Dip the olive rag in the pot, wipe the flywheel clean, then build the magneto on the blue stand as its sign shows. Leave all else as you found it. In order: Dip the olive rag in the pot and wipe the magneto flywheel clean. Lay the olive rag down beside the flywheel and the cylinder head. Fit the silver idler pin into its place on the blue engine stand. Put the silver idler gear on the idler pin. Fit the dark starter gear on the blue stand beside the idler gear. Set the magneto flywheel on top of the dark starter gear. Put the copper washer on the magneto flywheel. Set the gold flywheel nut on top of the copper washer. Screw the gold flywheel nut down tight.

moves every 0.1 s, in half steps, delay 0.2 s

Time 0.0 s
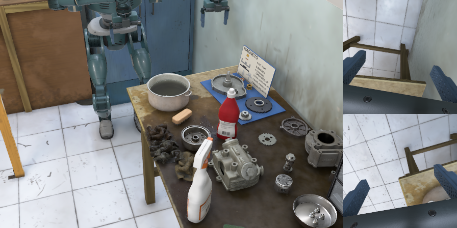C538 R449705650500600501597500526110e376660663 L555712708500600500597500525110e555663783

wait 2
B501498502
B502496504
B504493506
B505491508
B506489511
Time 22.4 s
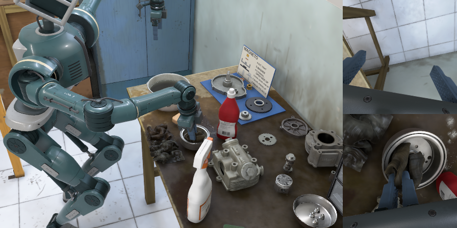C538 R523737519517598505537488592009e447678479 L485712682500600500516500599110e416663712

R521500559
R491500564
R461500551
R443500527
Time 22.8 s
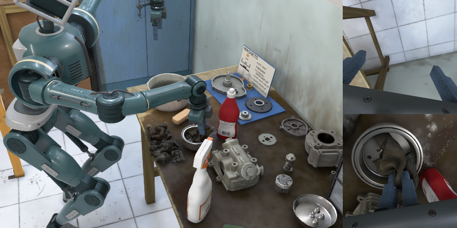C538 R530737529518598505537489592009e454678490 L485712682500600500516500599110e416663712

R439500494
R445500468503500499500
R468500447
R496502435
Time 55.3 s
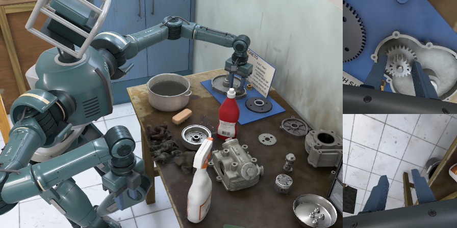C538 R470708421500600500561500579040e401670397 L573740607500600501421500561042e502679632

L514456485501508498516
L533474466502522497500
L550494450506532494500
L556502443506536494500e546490437
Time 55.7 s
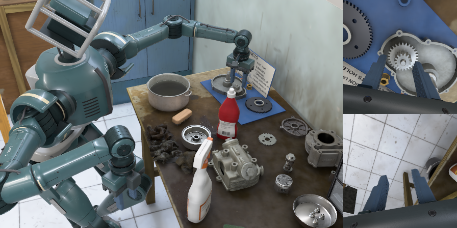C538 R470708421500600500561500579040e401670397 L574734606501600501422500563045e503678631

L558504439506538494500
L560504440507538492500
L552506447504532493500
L542504460503526495500
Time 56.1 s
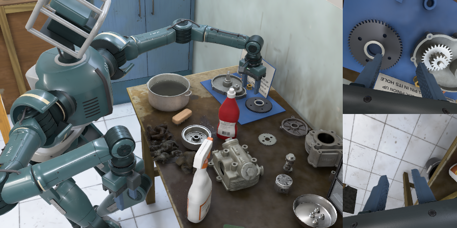C538 R470708421500600500561500579040e401670397 L587734592506600504444500583058e512676618

L527502474502518497500
L511500488
hold
hold
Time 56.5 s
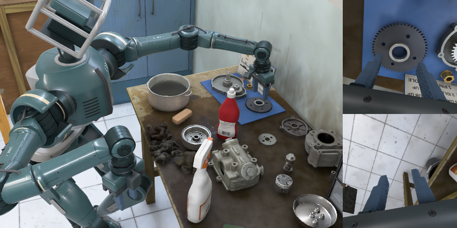C538 R470708421500600500561500579040e401670397 L595735584509599505459500591058e518677606

hold
L500518500
L502534501
L502538501
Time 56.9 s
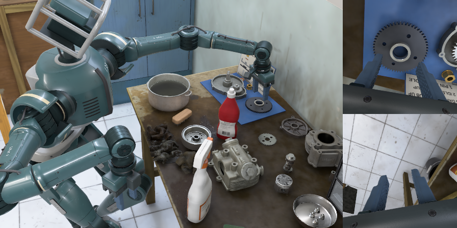C538 R470708421500600500561500579040e401670397 L595735584510599505459500591058e518677606

L500532500
L500528500
L500524500
L500514500
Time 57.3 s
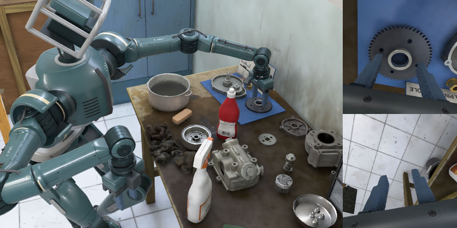C538 R470708421500600500561500579040e401670397 L595743584510599505459500591058e518681605

L500506500
L500500500
L500500500501500498460
L500498500501500498460
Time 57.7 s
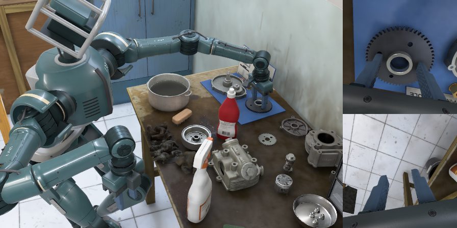C538 R470708421500600500561500579040e401670397 L595745584510599505459500591058e518682605

L500498500500500500460
L500500500500500500460
L500500500500500500490
L500500500500500500490
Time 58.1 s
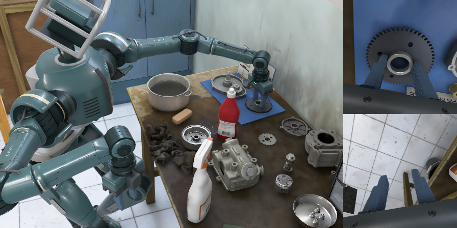C538 R470708421500600500561500579040e401670397 L595745584510599505459500591041e518682605

L500500500500500500490
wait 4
L500472500
L498444503
L489416515e490460524
L475408532e481456545
L458424557e466466570
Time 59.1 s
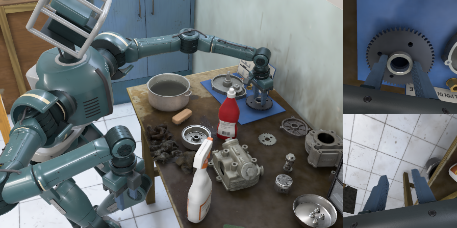C538 R470708421500600500561500579040e401670397 L595740585510599505459500591041e518680606

L444448576e449480588
L437466584
L435474585
L432482585
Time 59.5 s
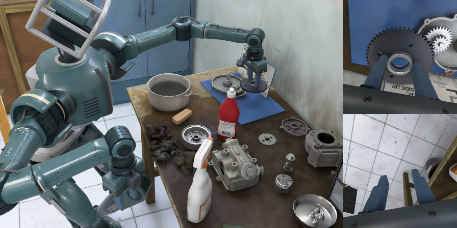C538 R470708421500600500561500579040e401670397 L587725596511599505459500591041e510673620

L432492585
L439500573
L452510558
L472526532
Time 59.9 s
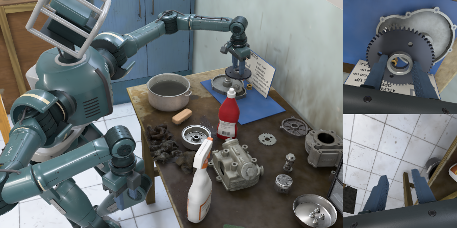C538 R470708421500600500561500579040e401670397 L573721614511599505459500591041e496675637

L489542512
L499546502
L499540502
L500520500
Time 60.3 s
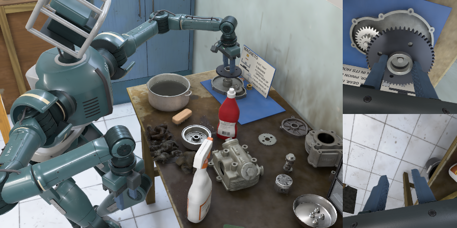C538 R470708421500600500561500579040e401670397 L566727623510599505459500591041e489678644

L500504500
L501496498
hold
hold
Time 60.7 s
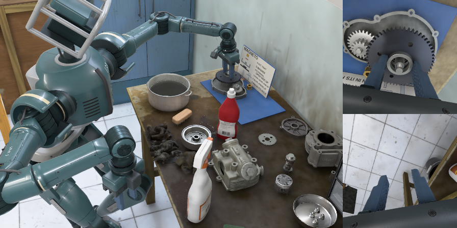C538 R470708421500600500561500579040e401670397 L566733623510599505459500591041e488679644

hold
hold
L500494500
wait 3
L499498497
L498502499500502500500
L498506499
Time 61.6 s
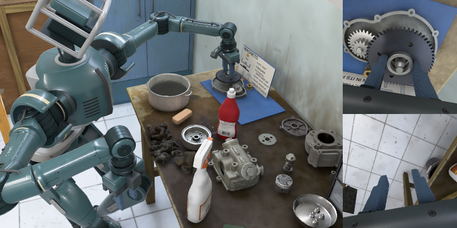C538 R470708421500600500561500579040e401670397 L566733623510599505459500591041e488679644

L498506499
L500506500
L500506500
L500506500
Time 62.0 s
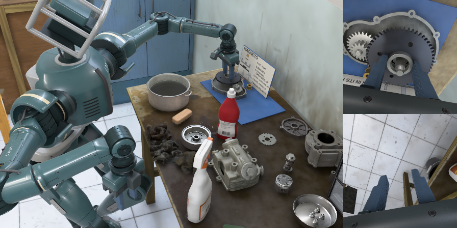C538 R470708421500600500561500579040e401670397 L566734622510599505460500591041e488679644

L498506499
L498506499
L500506500
L500504500
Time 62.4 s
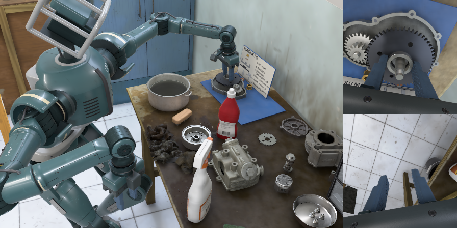C538 R470708421500600500561500579040e401670397 L566736623510599505460500591041e488680644

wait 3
L500500500
L500502500
L500504500
L500498500
hold
hold
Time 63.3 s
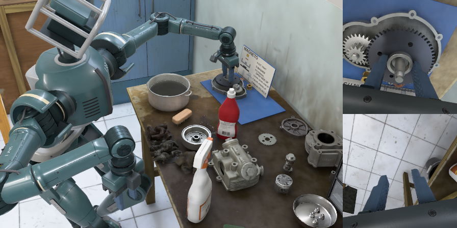C538 R470708421500600500561500579040e401670397 L566738623510599505460500591041e488680644

hold
hold
hold
L500500500500500500513
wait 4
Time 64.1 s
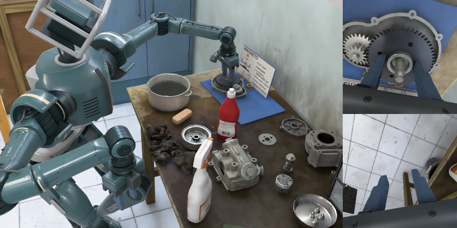C538 R470708421500600500561500579040e401670397 L566737623510599505460500592052e488680644

hold
L500494500
L504474505
L516460516501500498500
L535470543503496490500
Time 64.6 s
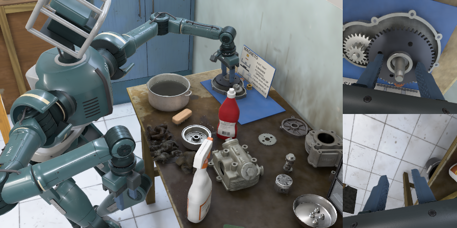C538 R470708421500600500561500579040e401670397 L566736623510599505460500592054e488680644

L549490570506492485500
L554508578509492484500
L549518568508494486500
L536524549
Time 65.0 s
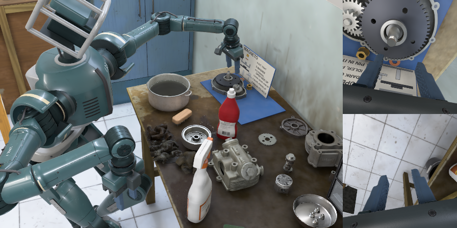C538 R470708421500600500561500579040e401670397 L574732634517598508456500590054e490679643

L521526531
L509518512
L502506504
hold
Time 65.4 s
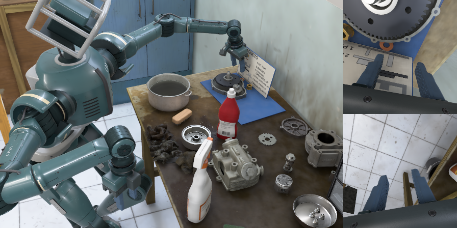C538 R470708421500600500561500579040e401670397 L581737643521597511455500589054e494680640

hold
L500520500
L500538500
L502542501
L502532501
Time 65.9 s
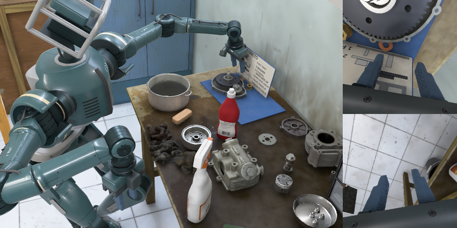C538 R470708421500600500561500579040e401670397 L581738643522597511455500589054e494680640

L500522500
L500514500
L499508502500498500500
L497506505500496500500
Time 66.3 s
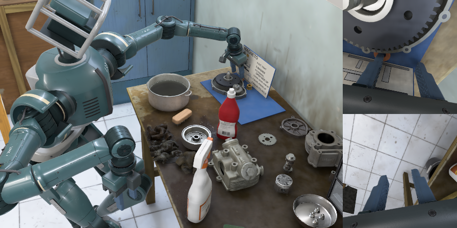C538 R470708421500600500561500579040e401670397 L581746643521597511455500589054e495682639

L491504511500494500500
L487504518500492500500
L482504522502490501500
L483504520502488501500
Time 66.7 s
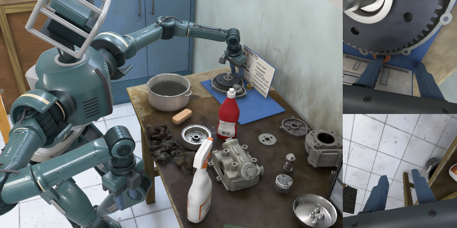C538 R470708421500600500561500579040e401670397 L581746643522597511453500588054e494682639

L482504519502488501500
L482504519502488501500
L480504518502488501500
L479506516499488502500
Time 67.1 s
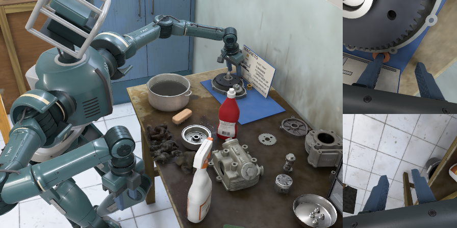C538 R470708421500600500561500579040e401670397 L577746647521597513446500584054e491682642

L478506515499488502500
L477504512502488501500
L476504509502486501500
L477504508501486503500
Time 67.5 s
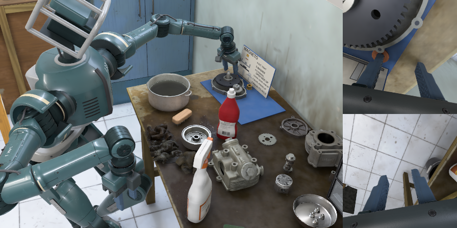C538 R470708421500600500561500579040e401670397 L573746650520597514438501579054e488682644

L484504504501492503500
hold
hold
hold
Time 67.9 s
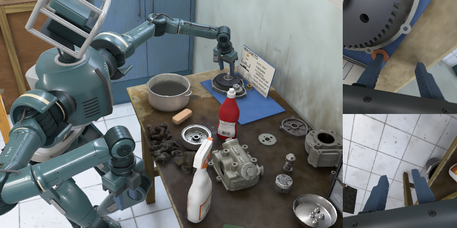C538 R470708421500600500561500579040e401670397 L569746652518597516432501573054e485682646

L499476502
L500446500
L500414496
L496402486
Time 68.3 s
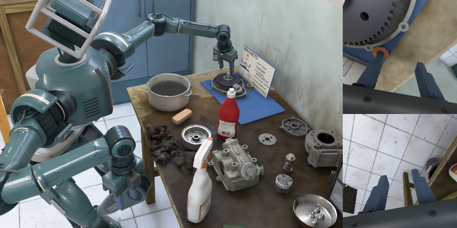C538 R470708421500600500561500579040e401670397 L569743652518597517432500573054e484682646

L489414459
L482436427
L475462404
L471484395
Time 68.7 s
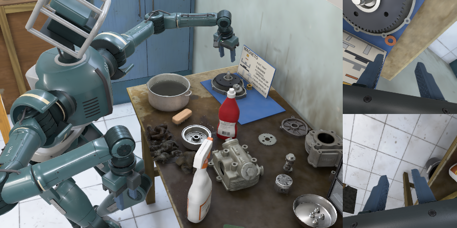C538 R470708421500600500561500579040e401670397 L567724646518597517432500573054e483680647

L465494394499500502500
L460496394498504503488
L452498396494508506500
L445500396492512509500
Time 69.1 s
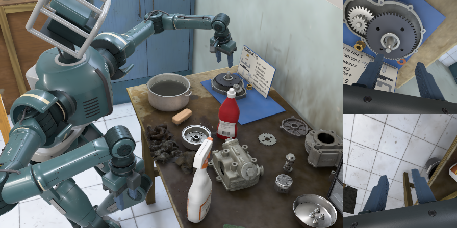C538 R470708421500600500561500579040e401670397 L560720624518597517432500573053e483680647

Re499500502 L441500399494516510500e511490493
L438500399494516510500
L437500401491516511500
L437504401491516511500
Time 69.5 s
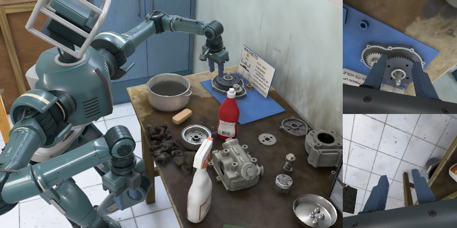C538 R470708421500600500561500579040e401670397 L548720602514598512439499580042e485679646

L438502399491516511500
L438500399494514510500
L441502399494514510500e544482463
L447506395492516509500
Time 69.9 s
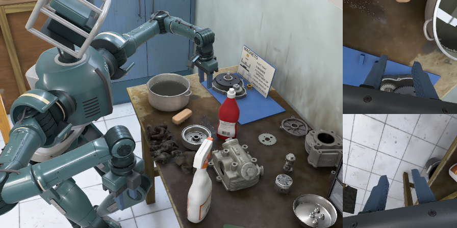C538 R470708421500600500561500579040e401670397 L534720581508600506449499586042e490678642

L460512394492514509500
L470518392495510509500
L483524390
L494530390e561494411
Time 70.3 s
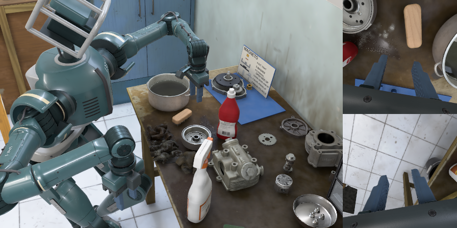C538 R470708421500600500561500579040e401670397 L524722559501600501458499591042e501674633

L505532396e552496410
L509532406e542498411
L508526426e530504429
L507518448
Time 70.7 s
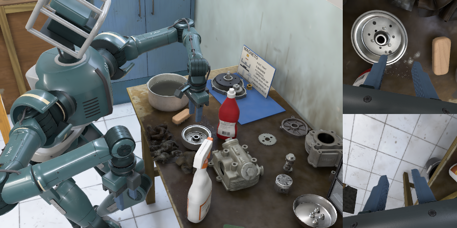C538 R470708421500600500561500579040e401670397 L523728536500600501459499591042e514673613

L505508475
L502502492
hold
L500500500
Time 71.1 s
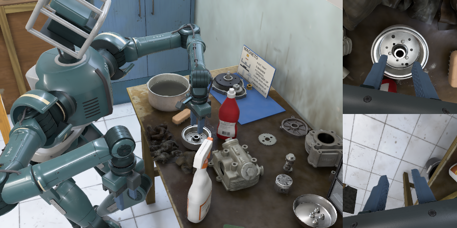C538 R470708421500600500561500579040e401670397 L524731527500600501459499591042e519674602

hold
hold
hold
L502502501
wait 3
L499522502
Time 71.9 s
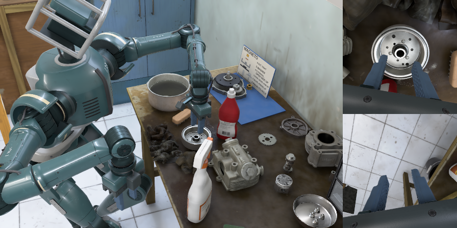C538 R470708421500600500561500579040e401670397 L524732527500600500459500591042e519674602

L499544502
L501550503
L502542501
L500536500
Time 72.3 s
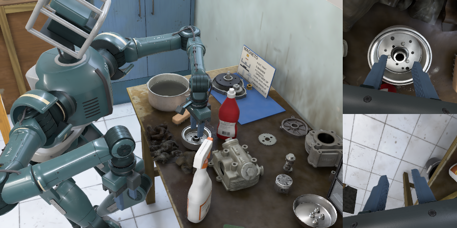C538 R470708421500600500561500579040e401670397 L524738527500600500459500591042e519676602

L500530500
L500518500
hold
hold
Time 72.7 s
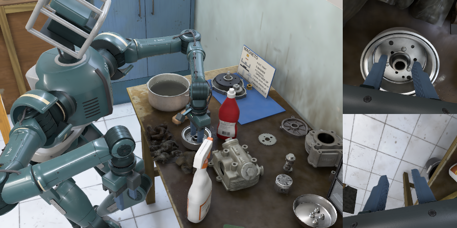C538 R470708421500600500561500579040e401670397 L524744527500600500459500591042e519680602

L500498500500500500460
L500498500500500500460
L500500500500500500464
hold
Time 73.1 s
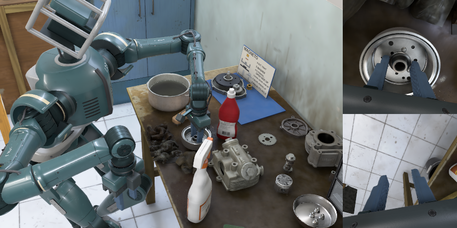C538 R470708421500600500561500579040e401670397 L524745527500600500459500591031e519681602

hold
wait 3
L500474500
L500446500
L501408498e497458501
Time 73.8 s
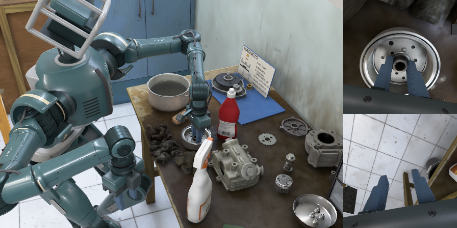C538 R470708421500600500561500579040e401670397 L524745527500600500459500591024e519681602

L497384501e494444506
L498378508e491448511
L496392523e487458522
L493422556e476474553
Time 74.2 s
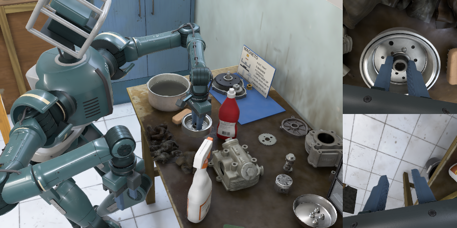C538 R470708421500600500561500579040e401670397 L524726528500600501459499591024e519673602

L487452585e463492583
L489480602e454508596
L496492606499500502500e445514595
L509496607e440518588
